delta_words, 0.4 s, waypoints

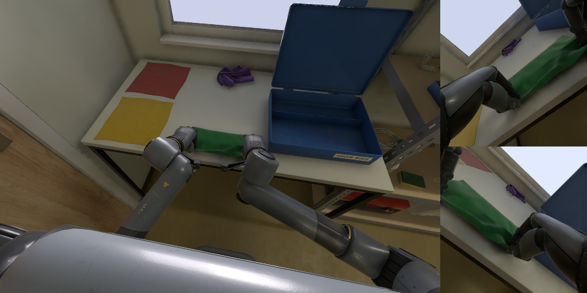R 96 574 358, 3 98 21, 9 -21 97, 0, tips 15 37 124, 24 48 124, 6 48 125, -13 48 121. L -101 575 387, 5 98 21, -23 21 -95, 0, tips 16 -38 124, 24 -50 125, 6 -49 125, -13 -47 121. Base. Head 10 56. Camera 1396, 0 83 56, 100 0 0

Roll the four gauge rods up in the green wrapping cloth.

R left 1 away 1 tipnear 1t503502497i501512502m500510500r498513500 L down 1 tipnear 2t501499497i501492500m500490500r498482501 B500500499 E498501
